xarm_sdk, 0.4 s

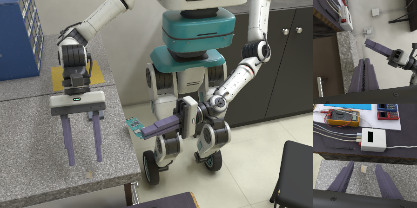R 547 -502 54, 57 -5 -82, -8 -100 0, 56. L 476 -328 35, 26 -97 0, 0 0 100, 3. Camera 1064 -457 581, -78 21 -59, 27 96 -1
right.set_servo_cartesian([546.8, -502.4, 54.1, -180.0, -34.6, -4.6])
right.set_gripper_position(373)
left.set_servo_cartesian([476.2, -327.8, 35.3, 90.1, -0.1, 14.8])
left.set_gripper_position(22)

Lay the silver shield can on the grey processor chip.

right.set_servo_cartesian([551.4, -503.6, 38.9, -180.3, -35.0, -4.6])
left.set_servo_cartesian([476.1, -327.5, 35.6, 90.1, -0.1, 14.8])
left.set_gripper_position(0)
